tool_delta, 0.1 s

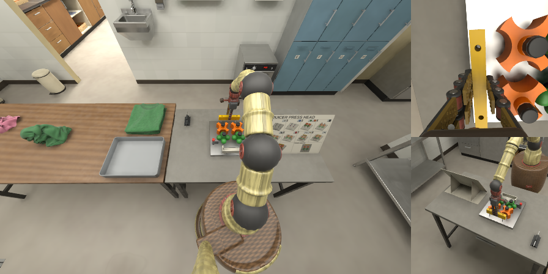R 193 832 741, -1 100 0, 2 0 -100, 21. Base. Camera 1739, 0 84 55, 100 0 0

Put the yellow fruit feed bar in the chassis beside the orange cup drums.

R500500507500500500491 B500500500
